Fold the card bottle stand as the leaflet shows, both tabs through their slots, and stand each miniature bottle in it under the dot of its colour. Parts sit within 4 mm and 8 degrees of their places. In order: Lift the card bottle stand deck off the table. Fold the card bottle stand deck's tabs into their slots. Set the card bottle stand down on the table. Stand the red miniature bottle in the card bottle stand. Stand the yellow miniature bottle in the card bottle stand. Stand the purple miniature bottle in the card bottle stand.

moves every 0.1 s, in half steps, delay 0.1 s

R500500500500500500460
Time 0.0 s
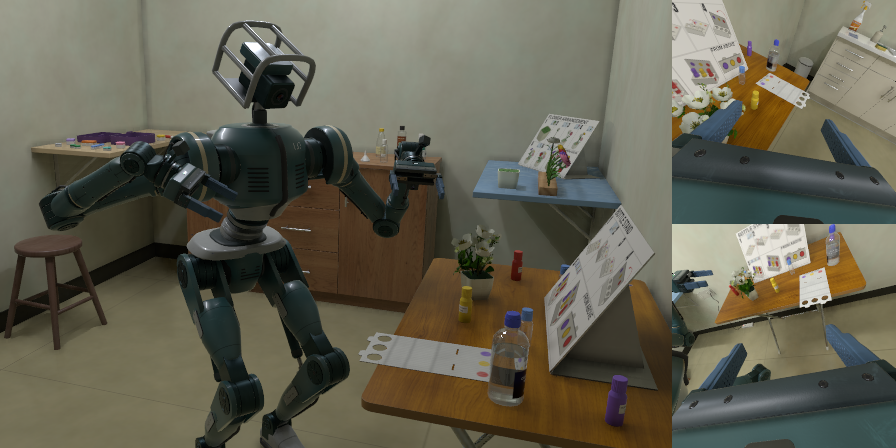C515 R442579580589546496487517402110e337591613 L557582638501536407400493496110e546625730

R492512495501500502460
R478532487502500506460
R462554478504502511460
R449576470505502515460
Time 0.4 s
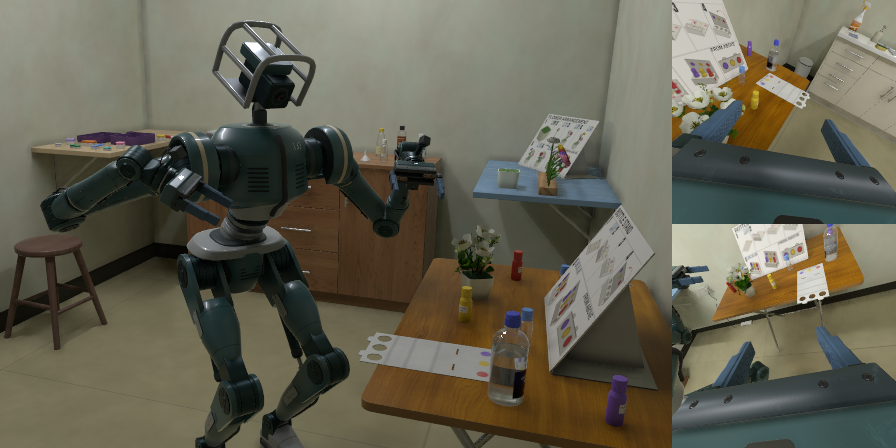C515 R438586577587550497486518403077e336594616 L557582638501536407400493496110e546625730

R444590469506502517460e500528540
R447598472507502521468e500526534
R455604480506504523500e502520529
R462608488506506523500e506524528
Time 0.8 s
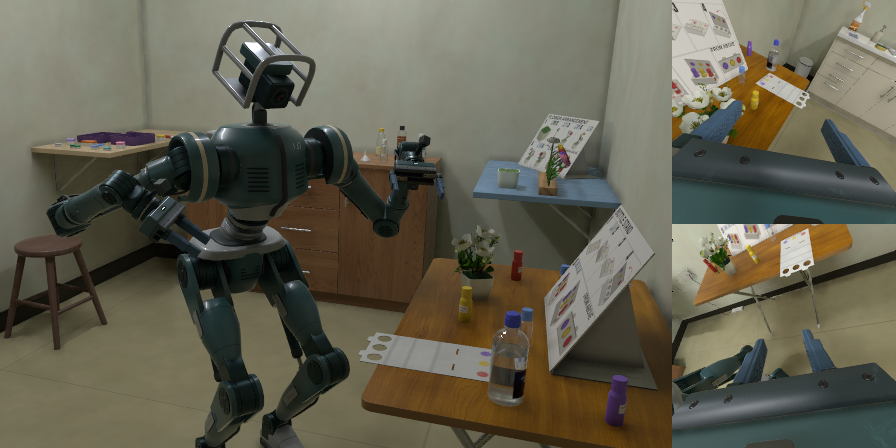C515 R428603571580560498482521404046e336598622 L557582638501536407400493496110e546625730

R470610498506506523500e503518526
R479608506505508526500e501508521
R486596509504508524500e506516517
R493576511504506518500e507518514
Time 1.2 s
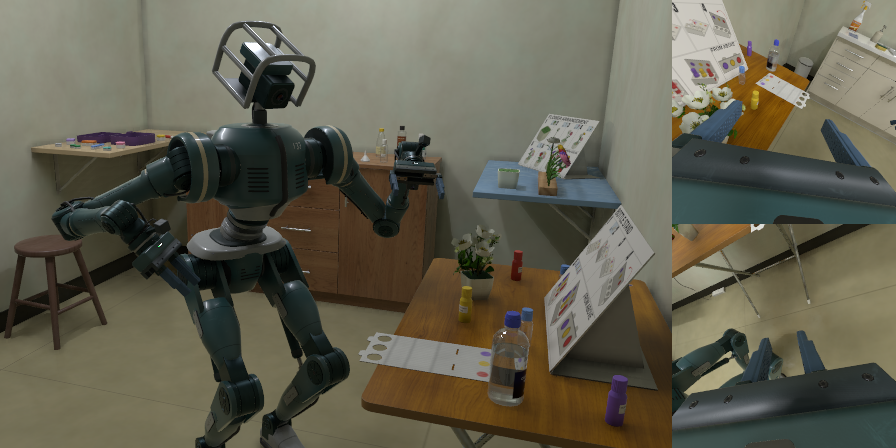C515 R423626571568573497474521406036e337602628 L557582638501536407400493496110e546625730

R496548508504504511500
R498520505
hold
hold
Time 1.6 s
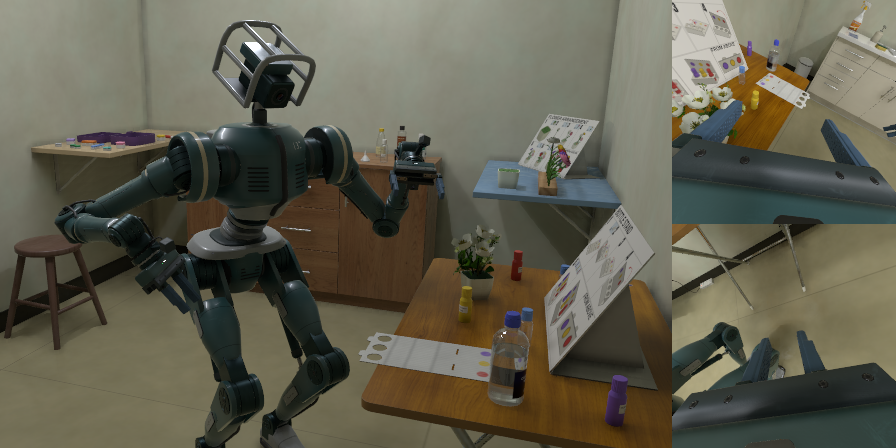C515 R422635573563577497470521407036e338604630 L557582638501536407400493496110e546625730

hold
R502496499 L500496500
R502488499e499490498 L500490500e502490499
R500478500e500478500 L500480500e500480500
R498470501e501468502 L500470500e498468501
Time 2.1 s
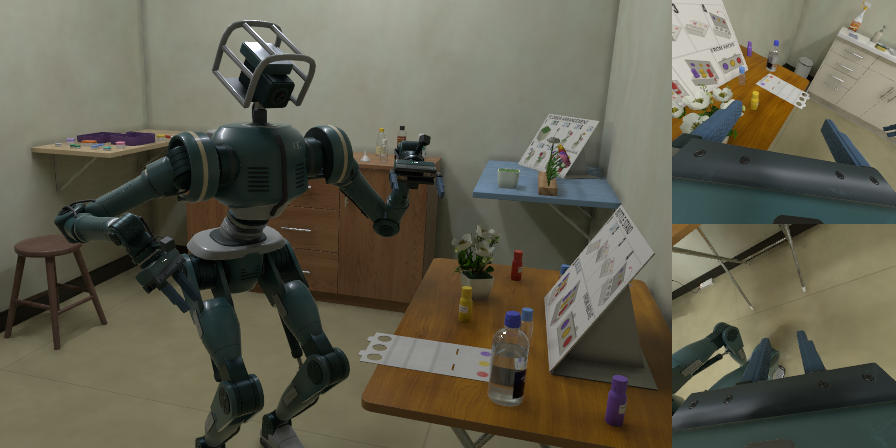C515 R422634573563577497470521407036e338603630 L557581638501536407400493496110e547624730

R500460500e501462502 L500460500e500460500
R500452500e500456500 L500452500e506454498
R500448500e499456498 L500446500e510450498
R500448500e499456498 L500448500e508450499
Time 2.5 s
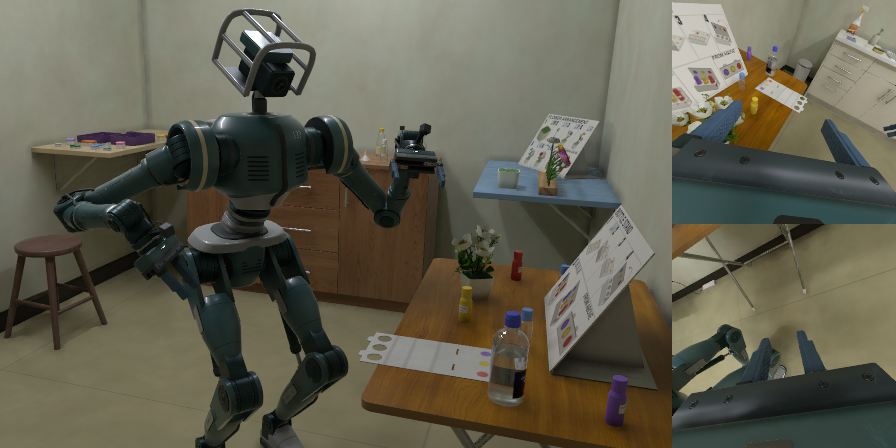C515 R422624573563577497470521407036e338593630 L557571638501536407400493496110e548613730

R502454499e500456500 L500454500e502456499
R500458500e500456500 L500458500e498458501
R500458500e500456500 L500458500e498458501
R500456500e500456500 L500456500e500456500
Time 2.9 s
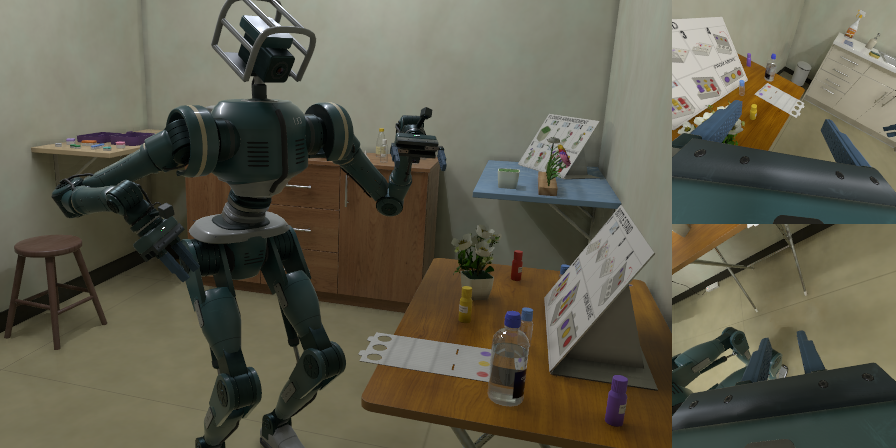C515 R422614573563577497470521407036e338584629 L557561638501536407400493496110e548603730

R500458500e500456500 L500460500e498458501
R500458500e500458500 L500460500e500460500
R500460500e500460500 L500460500e500460500
R500462500e501460502 L500460500e498460501
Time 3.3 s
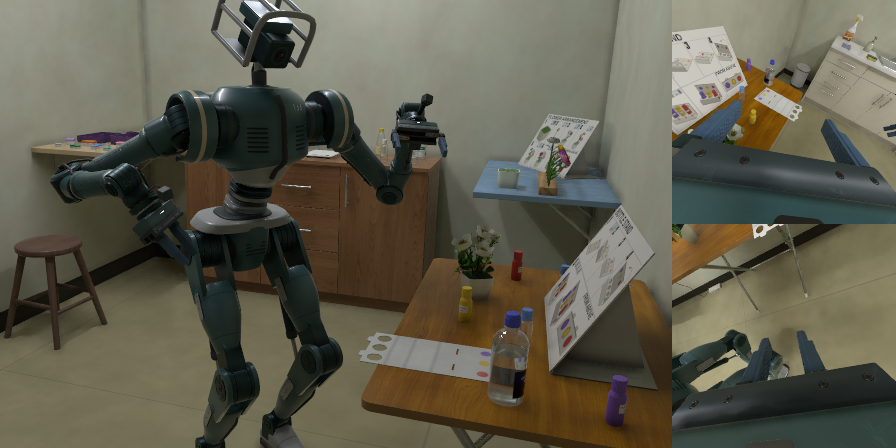C515 R422605573563577497470521407036e338575629 L557552638501536407400493496110e548594730

R499460498e501460502 L500460500e498460501
R499458498e500458500 L500458500e500458500
R500458500e500458500 L500458500e500460500
R500456500e500456500 L500456500e502456499
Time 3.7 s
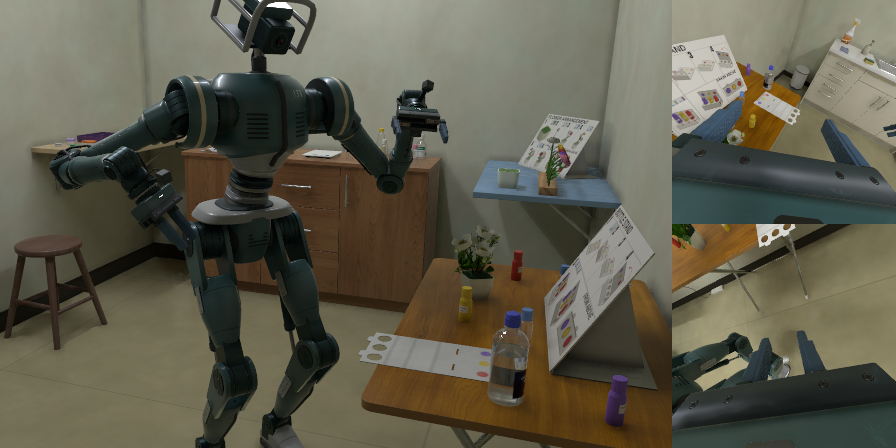C515 R422597572563577497470521407036e338568629 L557545638501536407400493496110e548588730

R500460500e501458502 L500460500e498460501
R500458500e501458502 L500458500e498458501
R500458500e501458502 L500458500e500458500
R500458500e500458500 L500458500e500458500
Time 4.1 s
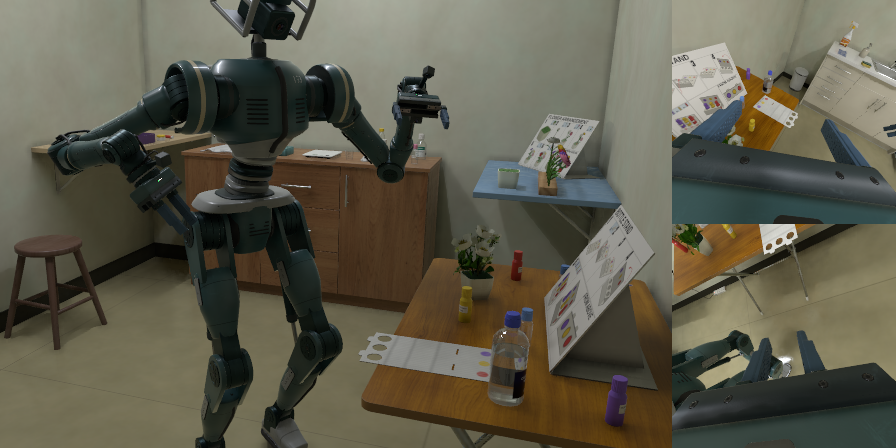C515 R422588573563577497470521407036e338559629 L557536638501536407400493496110e548579730

R500462500e499458503 L500462500e496462499
R500470500e499458504 L500470500e486468503
R500482500e499472503 L500482500e490478502
L500492500e496492501
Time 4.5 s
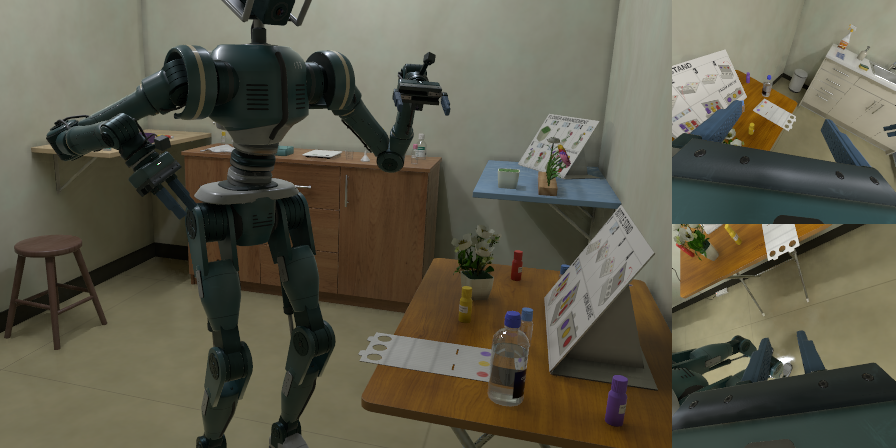C515 R422580572563577497470521407036e338549630 L557527638501536407400493496110e546570730

hold
hold
B502499502
B508496509
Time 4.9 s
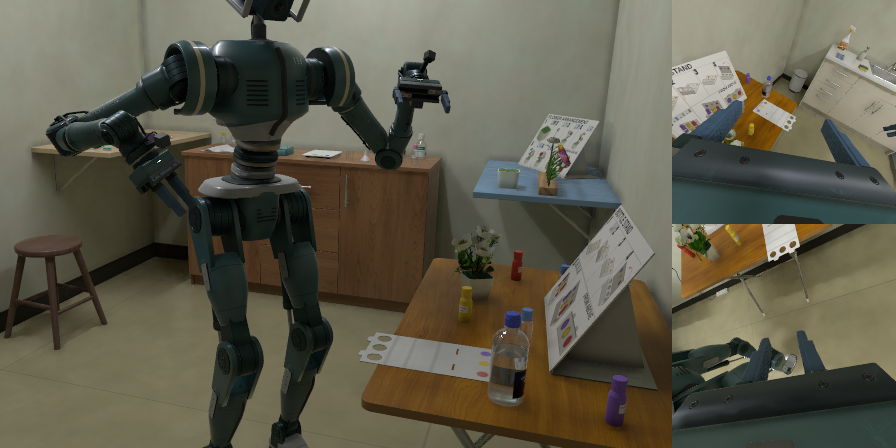C515 R422580572563577497470521407036e338548629 L557527638501536407400493496110e546569730

B518491520
R501500497 B529487532
B538483543
B546479551
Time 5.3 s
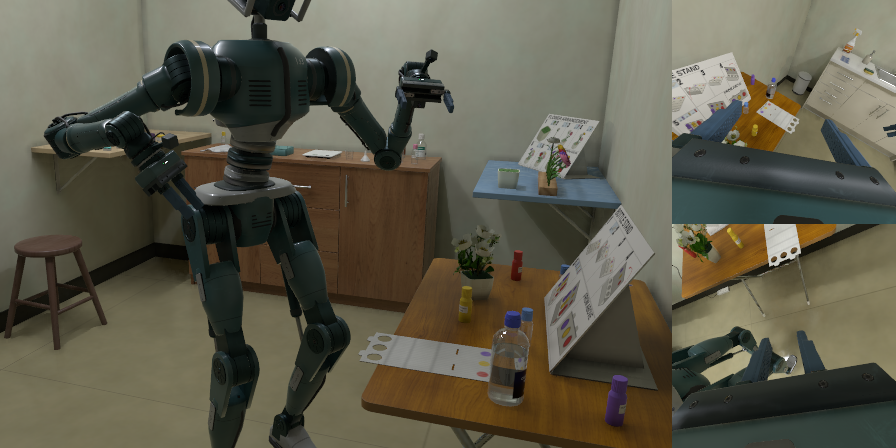C515 R432579562564577502477521405036e345548608 L562527636508536407401493489110e544569727

B552477558
B557475563
B561474567
B563473569
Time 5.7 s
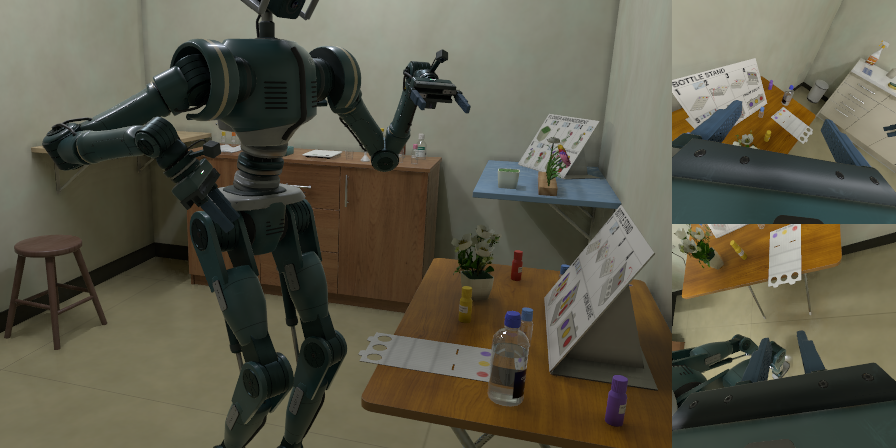C515 R454579540563577511491521403036e360548577 L572527633522536409404493474110e541569721

B562474569
B559475566
B556477562
B550479555
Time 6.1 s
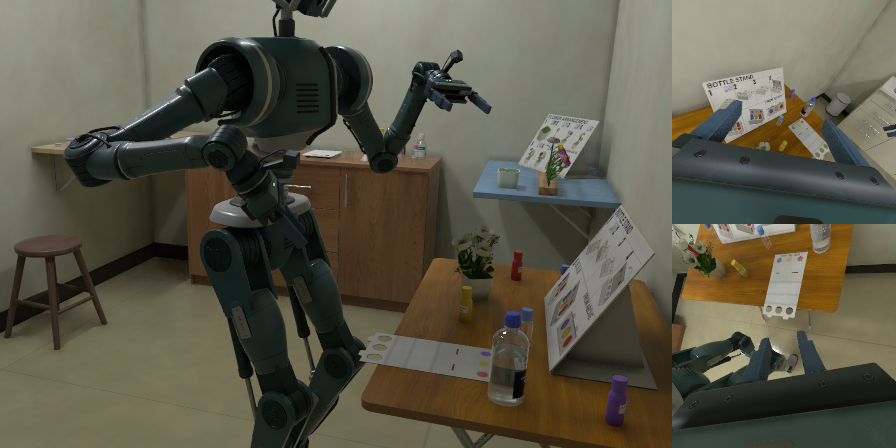C515 R494580515558577525514521403036e398548525 L588527632542536417412493453110e538569709

B542481548
B533484538
B523489527
B514494516
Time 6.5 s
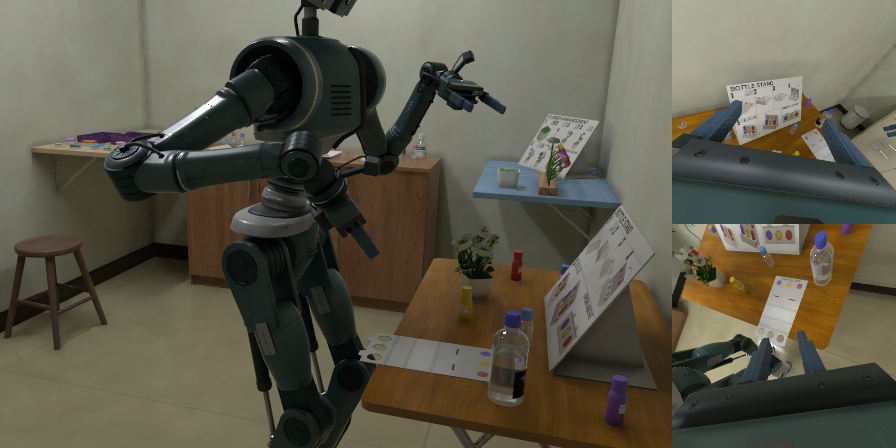C515 R520580504554577533526521406036e420548505 L598527633552536423419493442110e537569704

hold
hold
hold
hold
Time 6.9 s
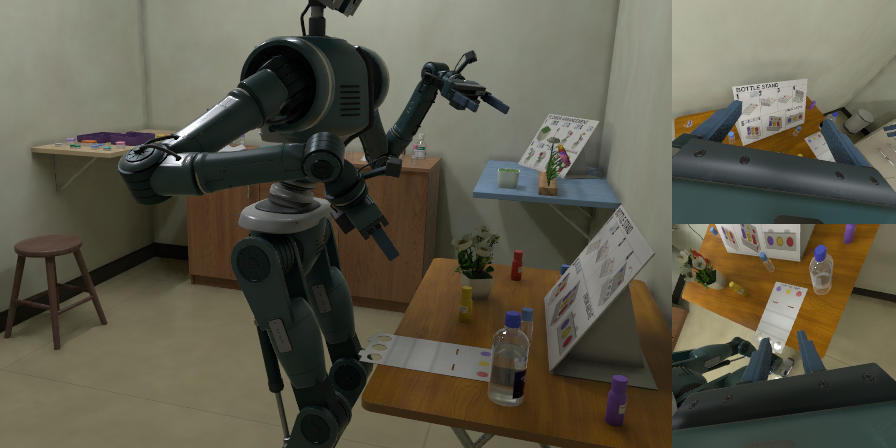C515 R523579504554577534528521406036e422548503 L599527634554536424420493440110e537569704

hold
hold
hold
R497528510496504508500
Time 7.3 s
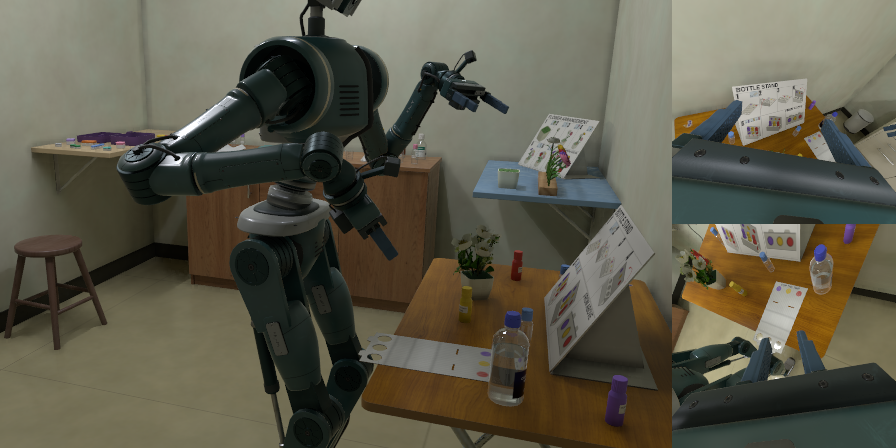C515 R523579504554577533528521406036e422548503 L599527633554536424420493440110e537569704

R492560520495508515500
R491588535491514522500
R490604548488516526500
R493608558489518527500
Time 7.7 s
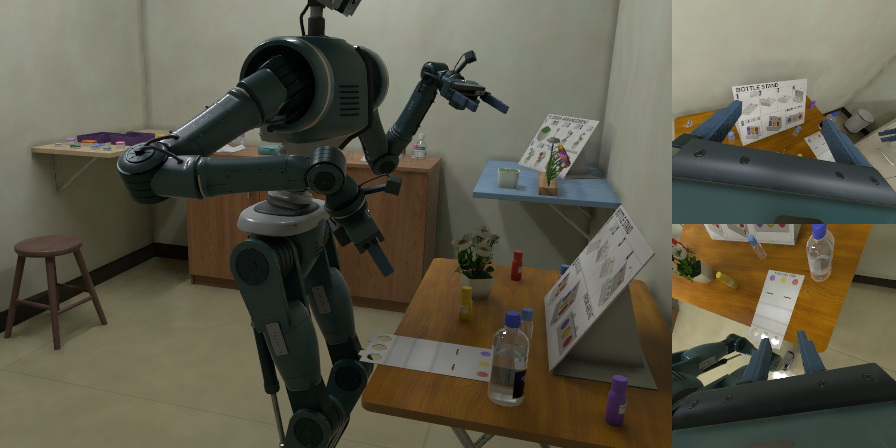C515 R522594509546585526518520404036e423548502 L599527633554536424420493440110e537569704

R496604565489520529500e542550498
R498600571488522532500e554580519
R499596575488526532500e561600546
R502588576487530534500e569604567
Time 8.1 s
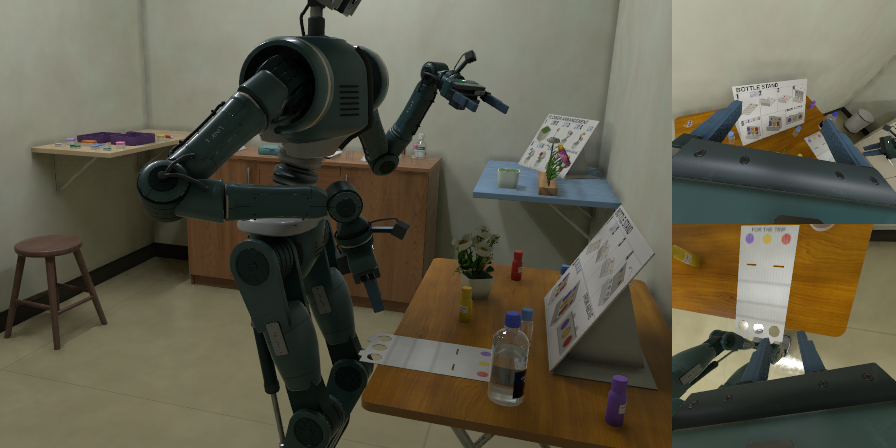C515 R522614521531594515502515401036e430558503 L599527633554536424420493440110e537569704

R504580575488532538500e576596575
R505562562489532536500e580570550
R505544543491528529500e571544521
R501522521495516517500e542520504
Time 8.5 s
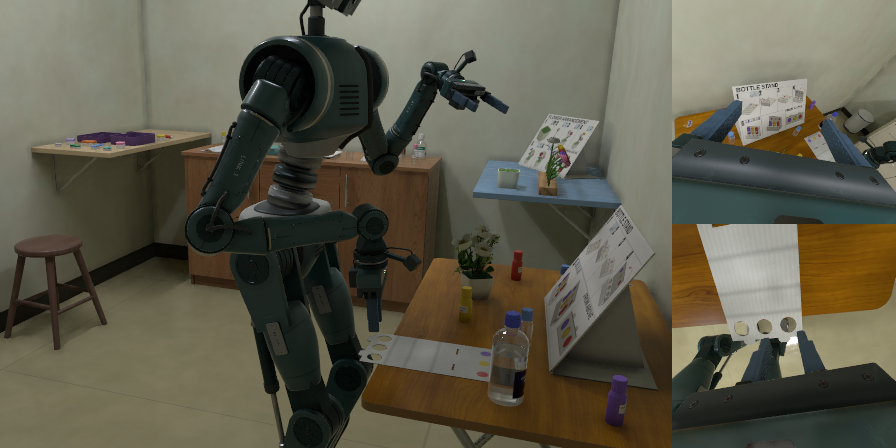C515 R523632537505600501474502403036e449579517 L599527634554536424420493440110e537569704

Re515506501
hold
R500500500500500500500
hold
R500504500
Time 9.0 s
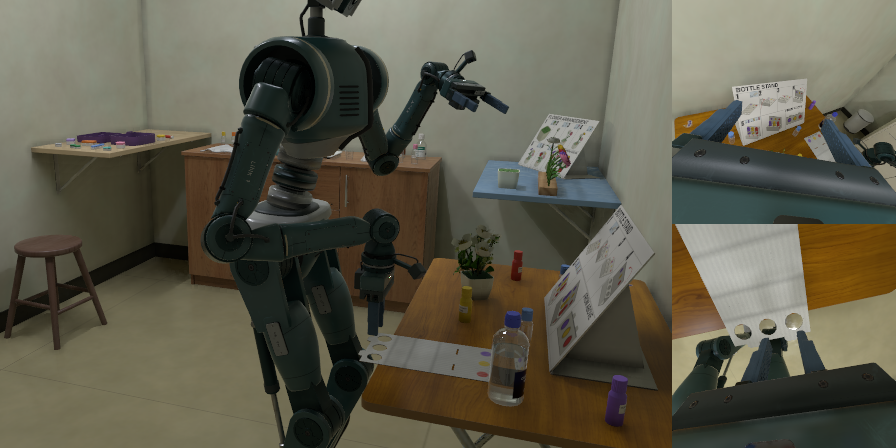C515 R523633539500600500469500405036e451580517 L599527633554536424420493440110e538569704

R503524501e509494484
R508546504500502500500e518490472
R507552502e520492474
R505546502501502497500e511498490
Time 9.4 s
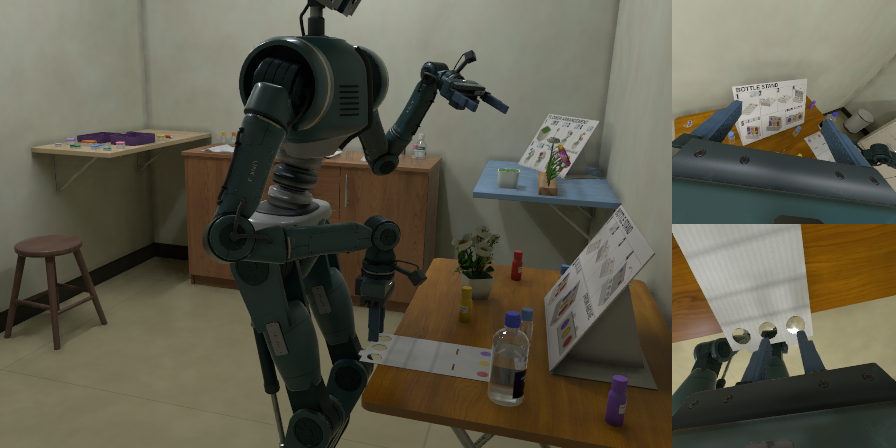C515 R524640540500600500469500405036e454579513 L599527633554536424420493440110e537569703

R503536501
R501526502
R500514500
hold
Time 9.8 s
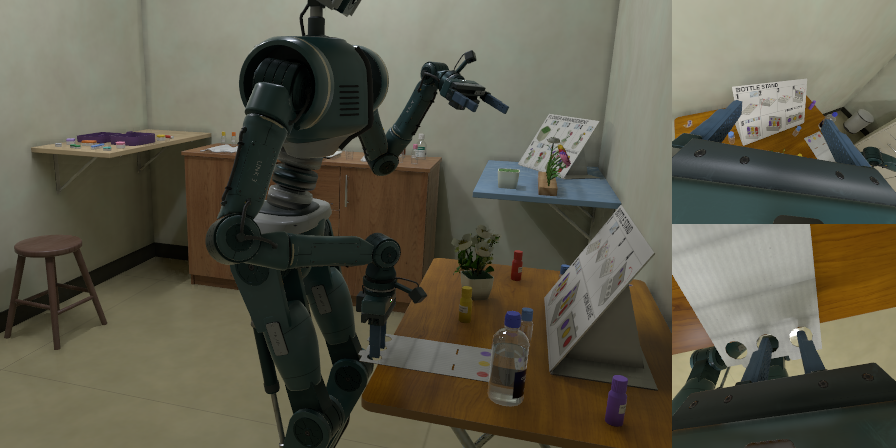C515 R525647540501600500468500405036e455579513 L599527633554536424420493440110e537569704

hold
R500500500500500500464
hold
hold
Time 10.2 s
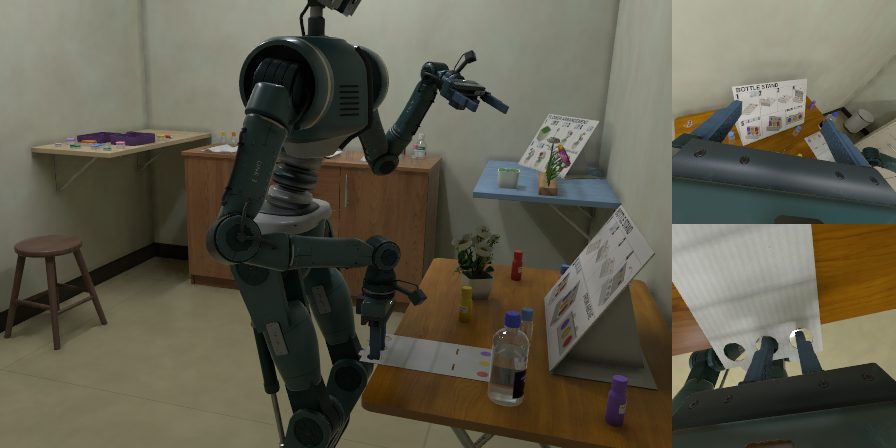C515 R525647540501600500468500405027e455579513 L599527633554536424420493440110e537569704

hold
hold
hold
R500476500
R504448501500496500500 L501500497501500502460
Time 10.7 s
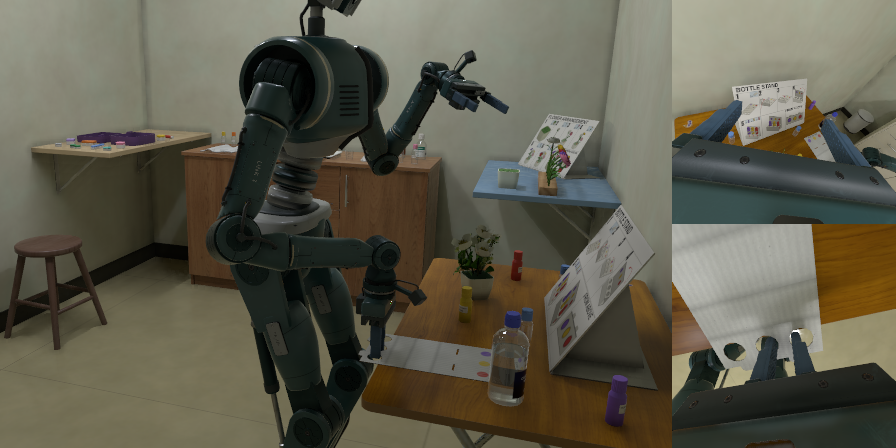C515 R525647540501600500468500405021e455579513 L599527633554536424420493440110e537569704

R522430501503484497500 L505498492500504513460
R541422502505468492500 L513498483502506523460
R565412502509450488500 L520502474504508535460
R580408503510438486500 L520506467506508545460
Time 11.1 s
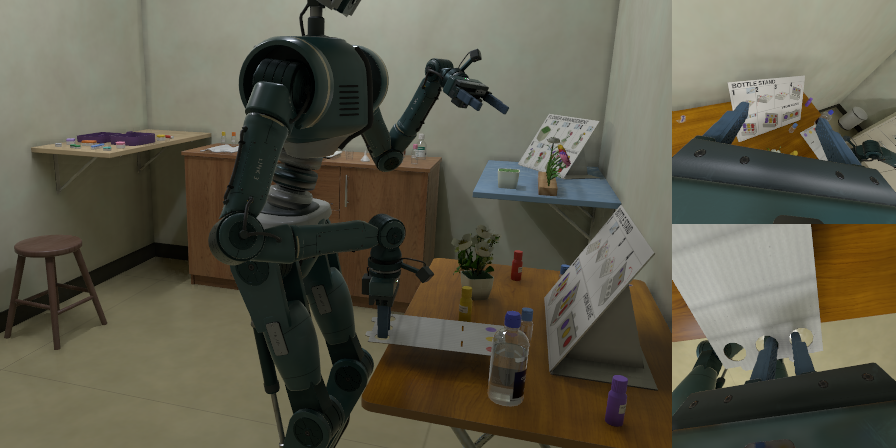C515 R531631540505600503484504401021e461577507 L601526631547543423420484443084e546562707

R592410501511432483500 L519512465505504549460
R596414500513432483500 L519522463508500550467
R600418500513432483500e588482479 L515530459508496550500e560464478
R603422501513434483500 L512536457508492550500e556482461
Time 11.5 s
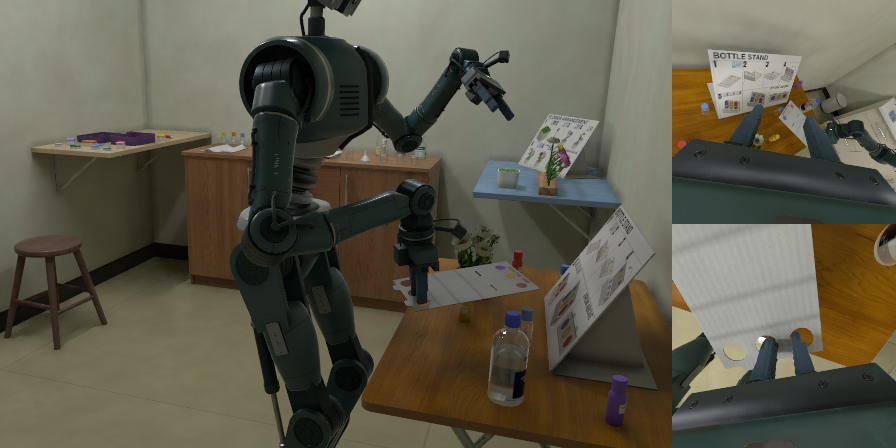C515 R550612540513598515534510407021e479573500 L605530623526560424429459443048e560550706

R604428505513436483500 L505542454508488552500
R606430511514436480500 L500546453508484552500
R607432519514438480500 L493548451508480550500
R603434527512440481500 L489548451506476551500
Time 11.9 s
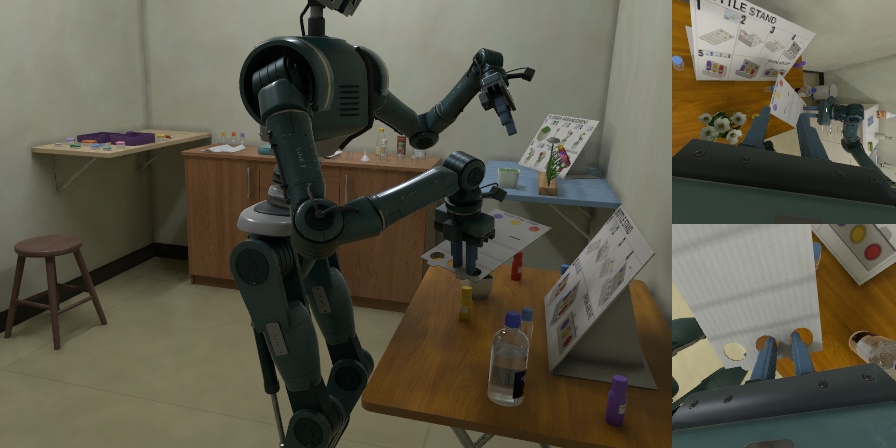C515 R569598542514595529571511430021e495569499 L606538614509570429451442436038e567549699

R584446527509452484500 L488540460505476543500
R565460526508464487500 L487530469503480533500
R535478515504480492500 L489516483500488517500
hold
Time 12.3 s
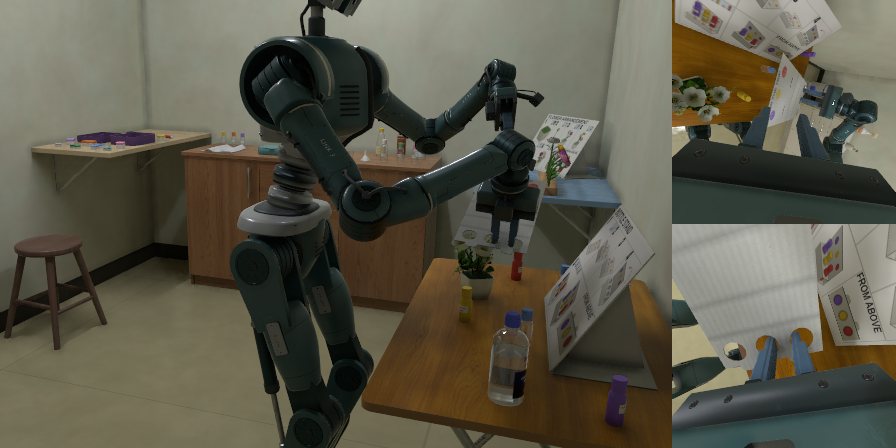C515 R588586547512590541592505461021e513562503 L603547605497574433482433428038e571552692

L500500500500500500500
hold
L500500500
L500502500498500501500
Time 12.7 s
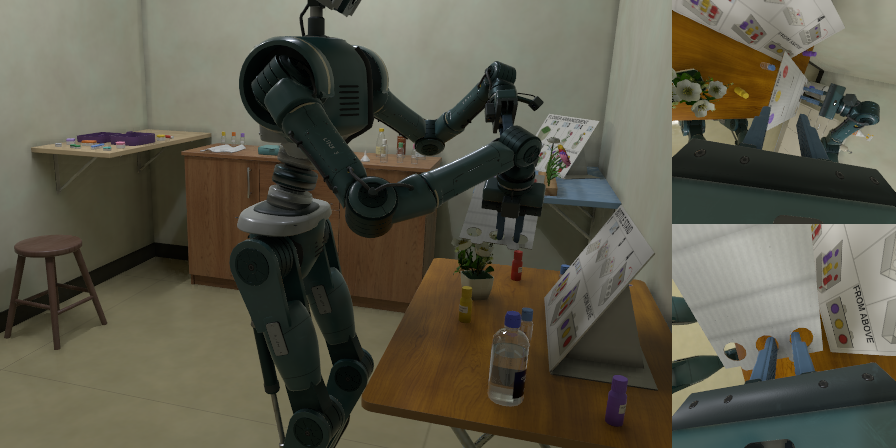C515 R589585548512590542593504464021e515561503 L603547605497574432485433427038e570552692

L500510500488502502500
L503522501474502505500
L504530505464502507500
L504534505460502506500e436556512
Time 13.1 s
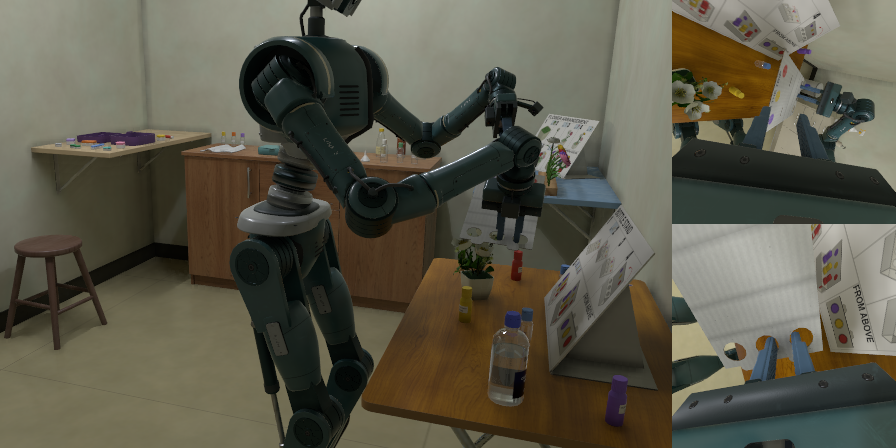C515 R589585548512590542593504464021e515561503 L603551605494565424486424437038e563558695

L503536497462502505500
L501536485467502503500
L499534467479502501500
L496528453
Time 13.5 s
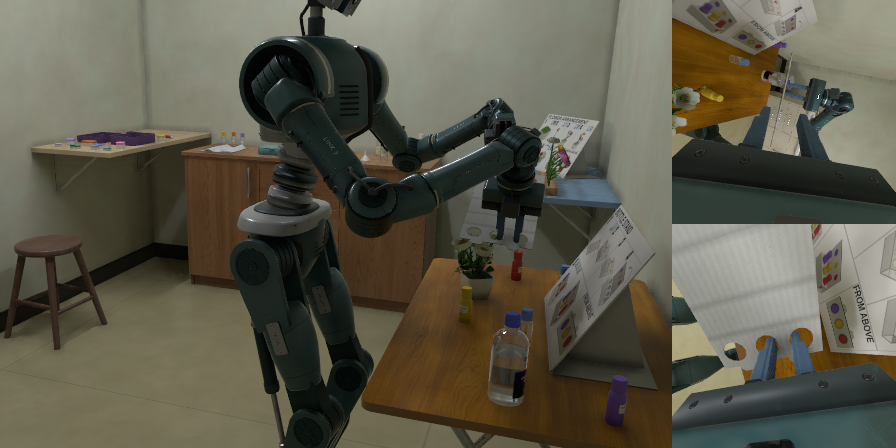C515 R589585548512590542593504464021e515561503 L604557604491544411488411457038e555567694

L496520453
L495516463500500500462
L498510482
hold
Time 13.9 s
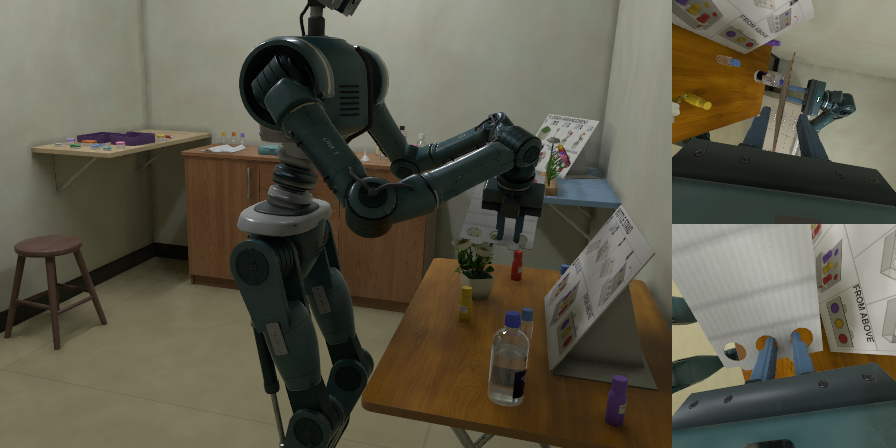C515 R589585548512590542593504464021e515561503 L603562595491541409488409460033e554570689

hold
L500500500
hold
hold
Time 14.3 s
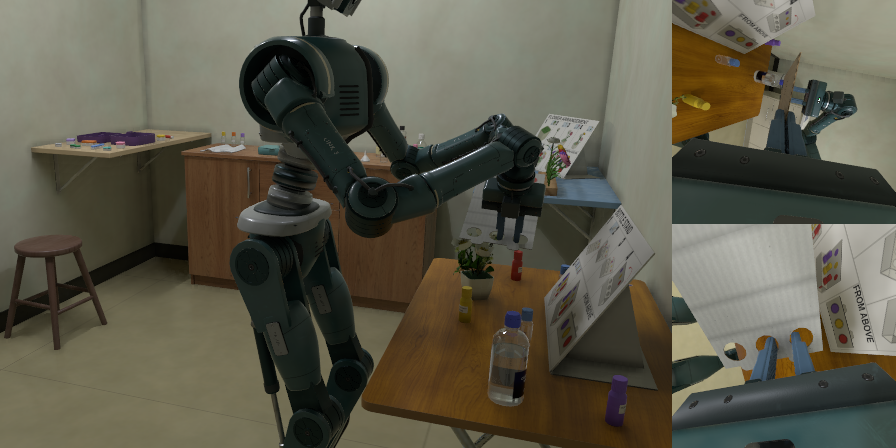C515 R589585548512590541593504464021e515561503 L603563594491541409488409460001e555571688

L500500500500500500500
hold
hold
R500500500500498500513
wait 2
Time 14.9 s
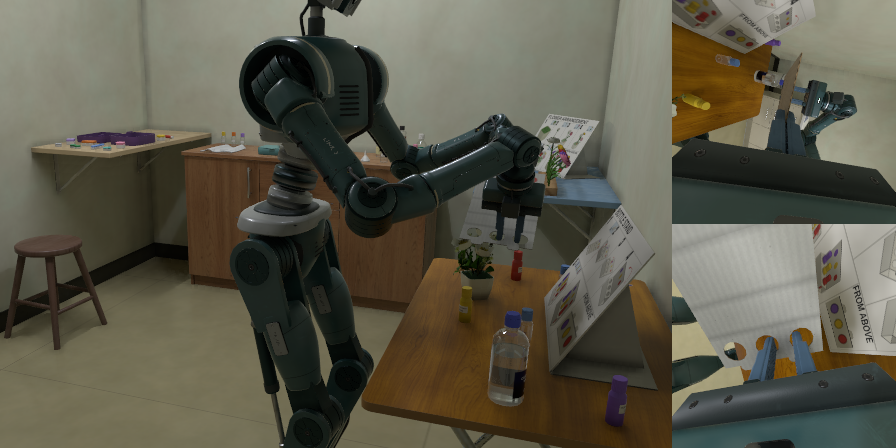C515 R589585548512590541593504464033e515561503 L603563594491541409488409460001e555570688

hold
R499488496501502502500e501502504
R496466489501506504500 L500500500498498501500
R496454489513516506510 L503504501495492504500
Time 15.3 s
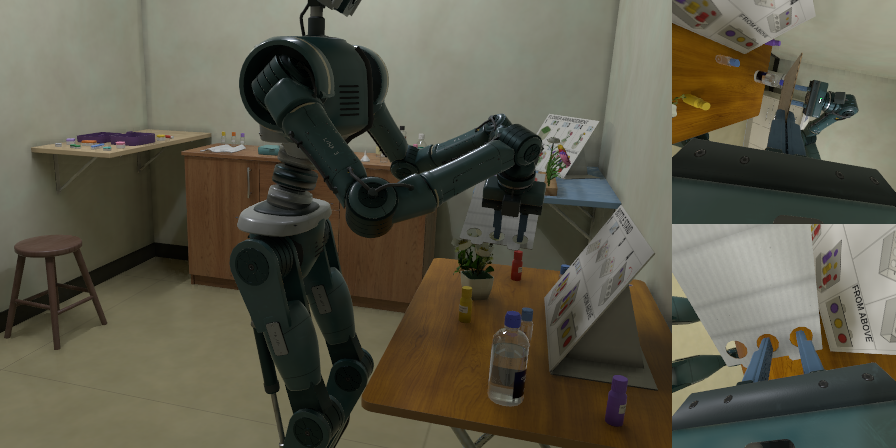C515 R589582547512590542593505463034e515561503 L603563594491541409489409460001e554571688

R501460496533534509500 L507508502491484505500
R501468502548548515500 L509510501488478507500
R503470503552554515500 L509512501486476507500
R506468504552554515500 L510514503486474507500
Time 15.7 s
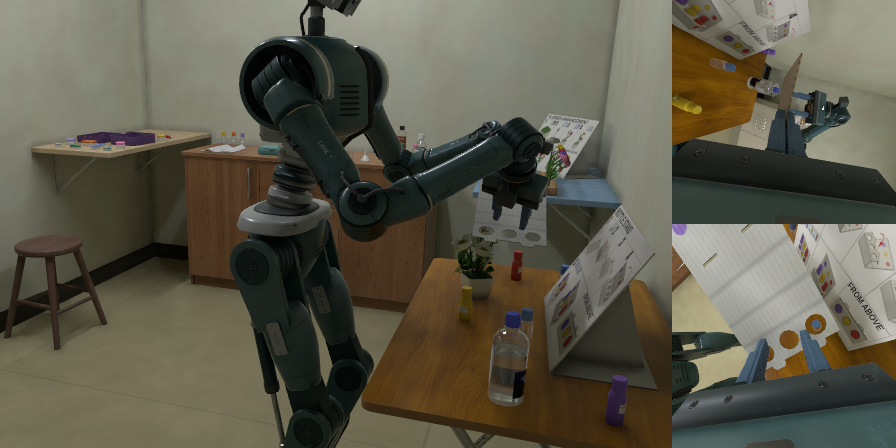C515 R589575546519578560579524444044e512563503 L604565595501534406497406466001e549573689

R508468504554554514500e458542519 L510514503486474509500
R507468502554554514500e454546527 L511512502486476509500
R508468499555554516500 L510512503486476507500
R510468498554554514500 L510512505486474507500
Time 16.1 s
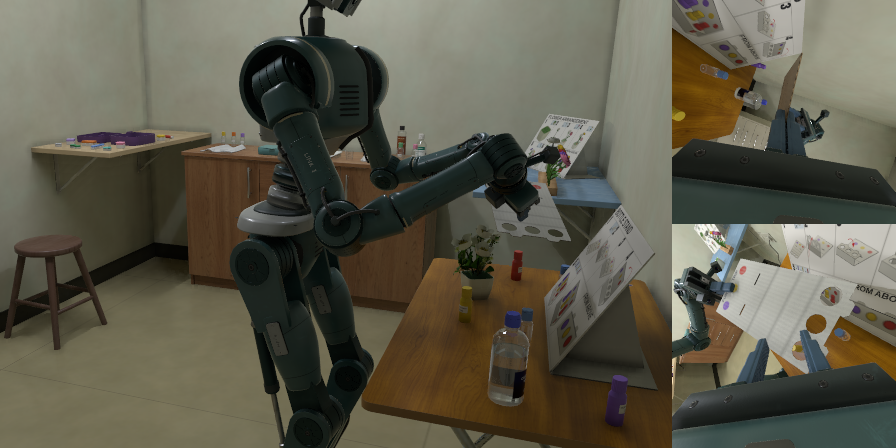C515 R591567546542551576545561435044e500574508 L607568595518524405509403477001e538579689

R509468497554554514500 L510514505486474507500
R519476489551556518500 L511514500484474508500e451524475
R537490480546560522500 L511514494483470511500
R552504473540562524500e492528554 L511514490483468511500
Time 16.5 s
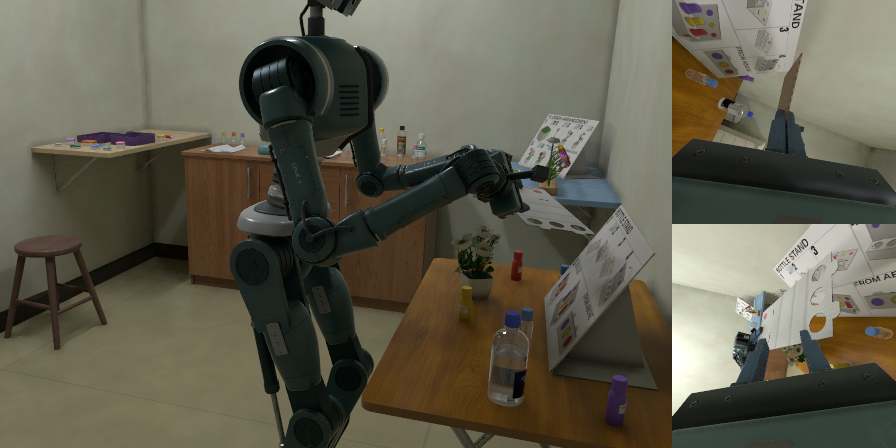C515 R594562544564531570515584448044e493580514 L609570596534516407517402490001e530582686

R561514469539562524500e505524560 L511514490483468511500
R563518469537560525500e517518560 L511512490483468511500
R562520471532556525500e525510559 L509512490482470509500
R560518485523542517500 L505510492488478507500
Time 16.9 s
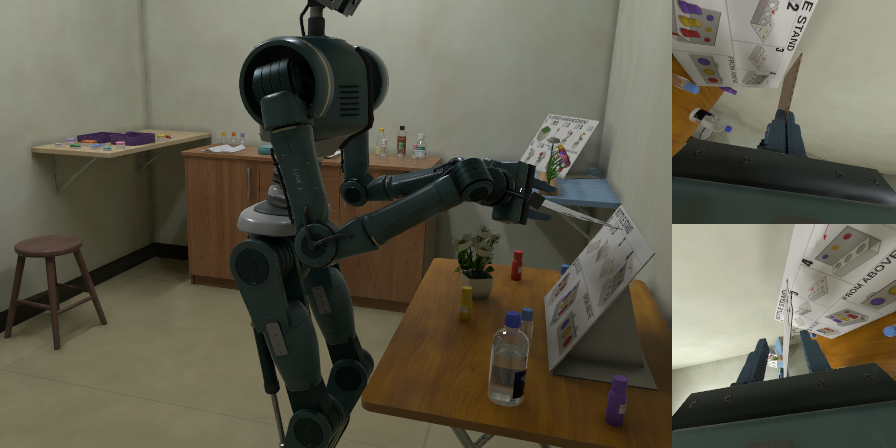C515 R608566537586529542478595479044e495585528 L611574593556507417526404510001e516588674

R559518504512522509500 L503506497
R553516517 L504500499498496501500
R545512518 L502500499
R529508511498500501460
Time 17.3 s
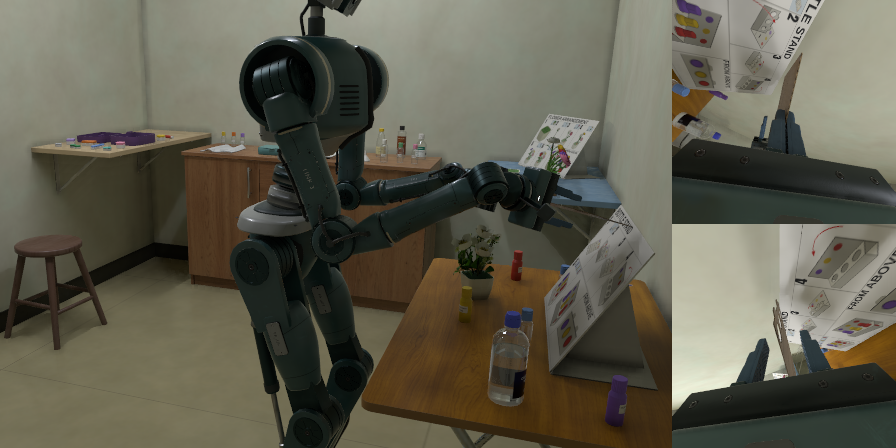C515 R618569538589530536473595487044e501584533 L612574593560505420527405514001e514589671

R513504506500500500460
R503500501500500500460
hold
hold
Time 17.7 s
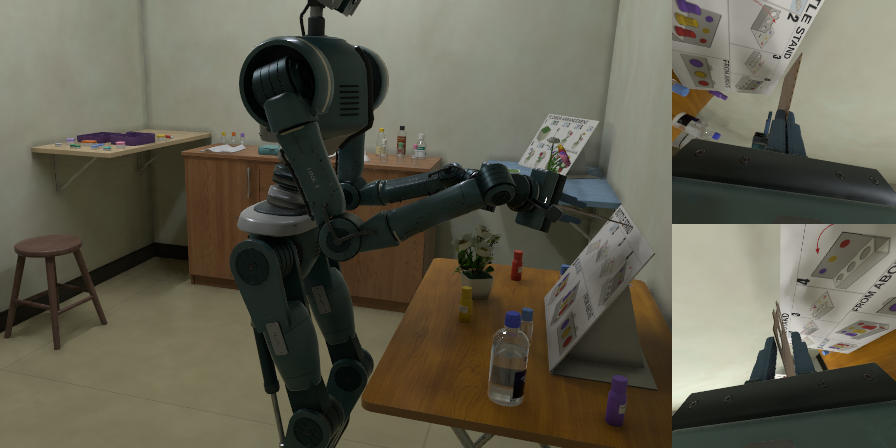C515 R621569540588530536473595487017e504583534 L612574592560505420527405514001e514589671

hold
hold
hold
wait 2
R503492503483494493500 L502498499503500501500
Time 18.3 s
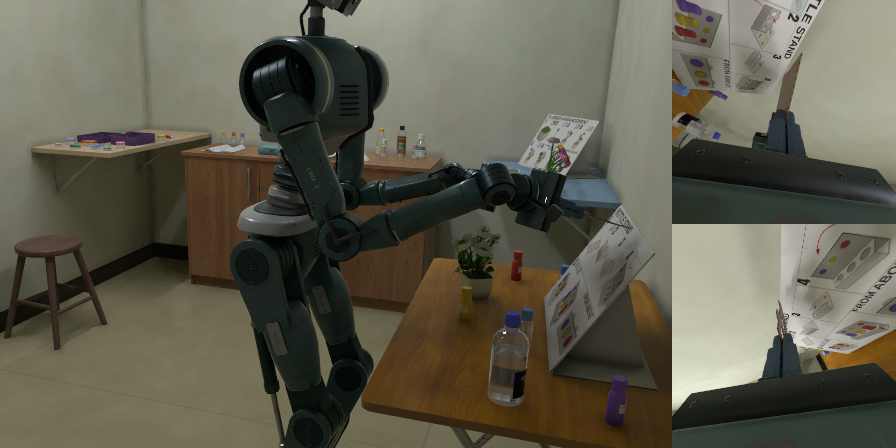C515 R621569539589530536473595487001e504583534 L612574592560505420527405514001e514589671

R505482507466488487500 L503496501505502502500
R508474510452482483500 L504496499506502504500
R509472514444480480500 L504496499508502504500
R506474517443478478500 L504494499508502504500
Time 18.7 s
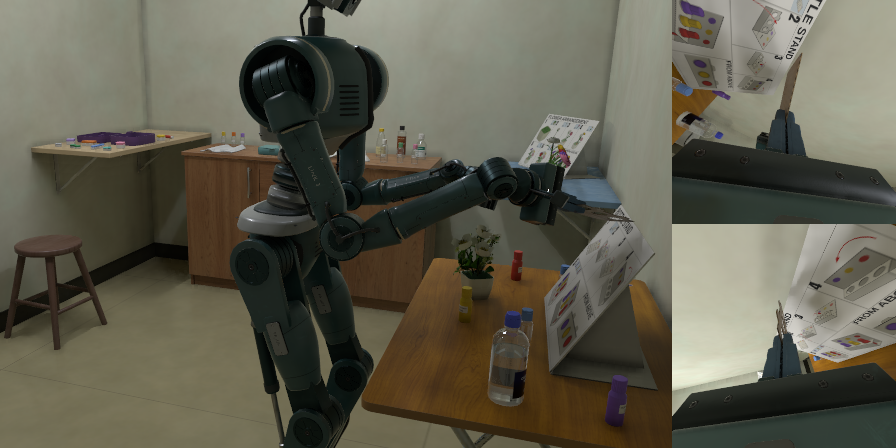C515 R622566540588531535483592464001e505581529 L612574593558509419529405511001e515589670

R505476519443476478500 L504492499508500504500
R504476522441476479500 L505492496508500504500
R503478525441476479500 L505494496508502505500
R501482525441476479500 L506494498508502505500
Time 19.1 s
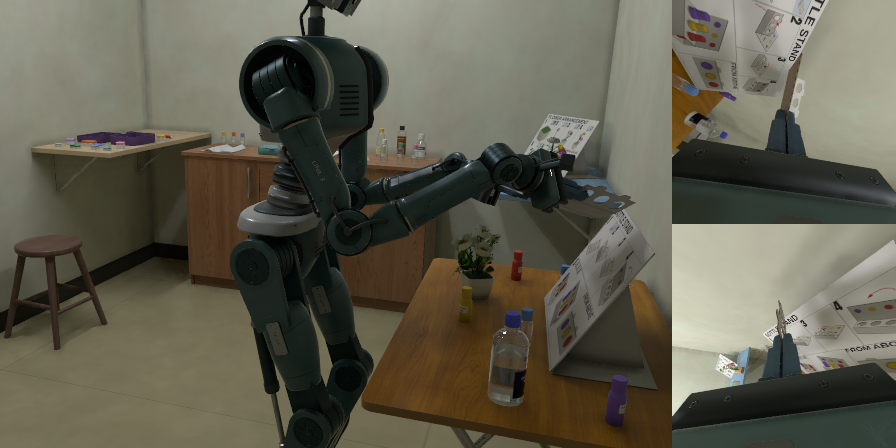C515 R623560544588531536505569428001e508577521 L612573593557515419532405505001e517589669

R501484525443476478500 L506492498508502504500
R498488524444476480500 L506492498508502505500
R496492525444476480500 L506492498510502505500
R496494523443476478500 L506492498510502505500
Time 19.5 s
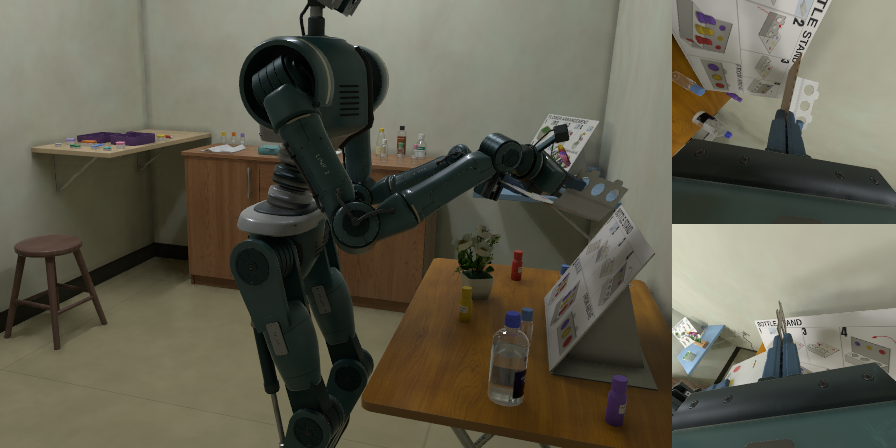C515 R623557549587533537527531409001e510573514 L614571592555523420536407498001e522589668

R496496523443476478500 L506494498510504505500
R496496523443476478500 L506494498511504507500
R496500523443476478500 L508492497513504508500
R494502519443476478500 L509488497518506508500
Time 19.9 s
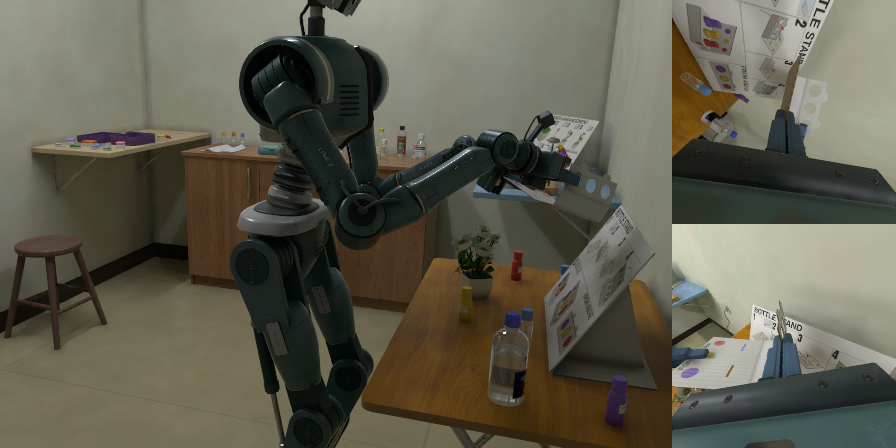C515 R622556555586534537545480413001e511567507 L615569592551533421541410489001e530588666

R495504517443476478500 L512484493523508511500
R498508511443474478500 L516482492529510515500
R499510509441474479500 L518480491531512516500
R498510507443474478500 L517480489531512516500
